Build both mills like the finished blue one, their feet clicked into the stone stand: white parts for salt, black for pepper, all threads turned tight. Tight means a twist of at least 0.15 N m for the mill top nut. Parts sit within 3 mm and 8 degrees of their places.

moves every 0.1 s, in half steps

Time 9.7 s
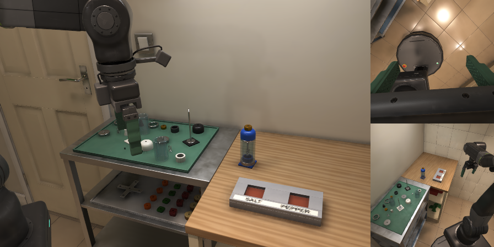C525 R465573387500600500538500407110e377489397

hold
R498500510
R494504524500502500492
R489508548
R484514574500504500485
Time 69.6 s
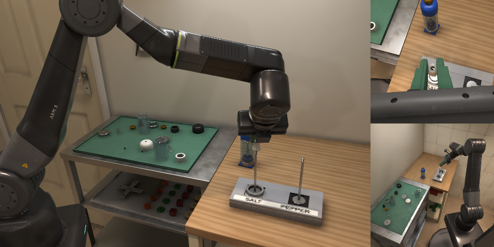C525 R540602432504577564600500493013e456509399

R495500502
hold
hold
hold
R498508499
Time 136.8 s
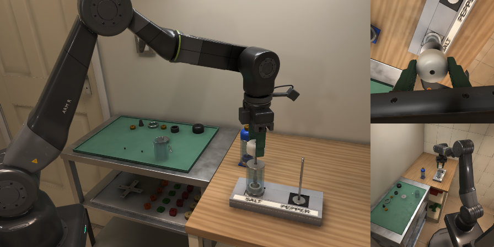C525 R539610431499600500511500401048e456512417

hold
hold
hold
R498506499
R498516499
R498528499
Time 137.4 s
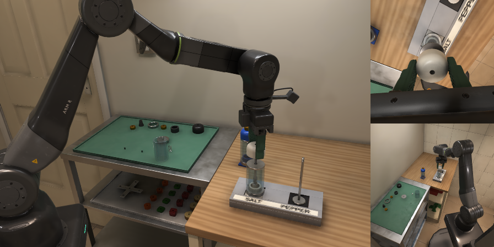C525 R539612431500600500511500401048e457512417

R498538499
R498534499
R498520499
R498506499
R496502498
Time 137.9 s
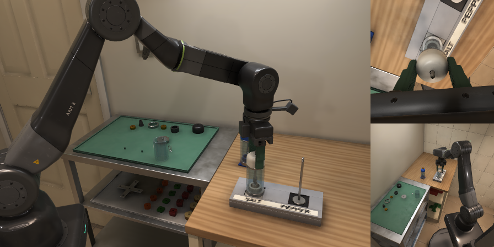C525 R539619431500600500511500401048e459515418

hold
hold
R498500499500500500516
hold
hold
hold
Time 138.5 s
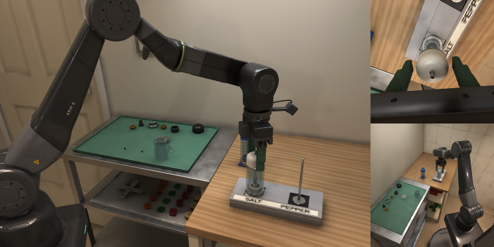C525 R539619431499600500511500401064e459515418

hold
hold
R498484499
R497466501
R489442506501498498500
R476426515501494498500
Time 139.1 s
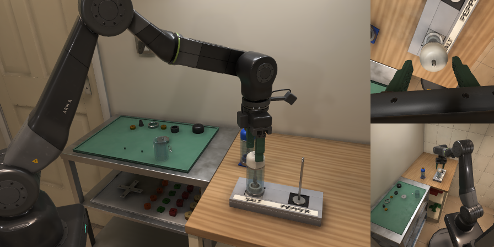C525 R537610432500600500512500401064e456512418

R454430534500488500500
R433448551499484502500
R422464561500480500500
R419476564500478500500
R418482566500478500500
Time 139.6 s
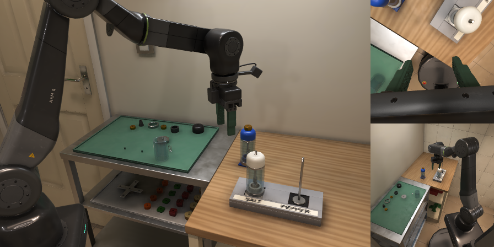C525 R521599445500600500527500404064e440503419

R420486567500480500500
R420488567500480500500
R421492570501478503497
R422494570501478503500
R424498571500478500500
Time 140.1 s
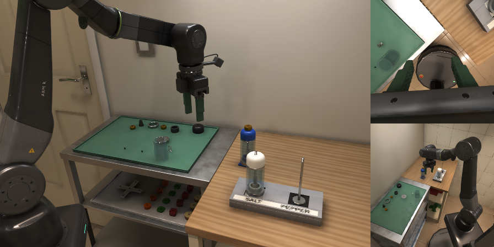C525 R497597467500600499548499412061e427498423

R423502573500478500500
R425506574502478501500
R427510575502478501500
R429514575502478501496
R431518576502478501500
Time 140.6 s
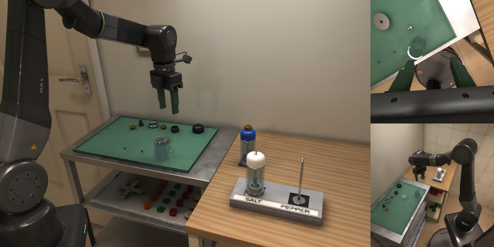C525 R477600488500600500566500425057e419498430

R432522577500478500500
R435526576500478500500
R439530578502480501496
R441532579502480501500
R441536577502480501497
